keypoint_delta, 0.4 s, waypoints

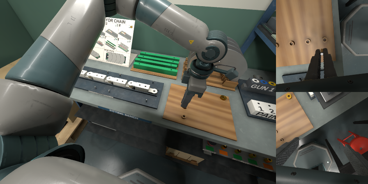R 411 201 128, 12 99 3, 52 -4 -85, 128. L 203 415 311, 0 100 0, -32 0 -95, 8. Base. Head 26 48. Camera 513, 0 74 67, 100 0 0

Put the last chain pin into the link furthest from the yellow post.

R499500501501500499501500499 L399500620503499508498499493 B500500500
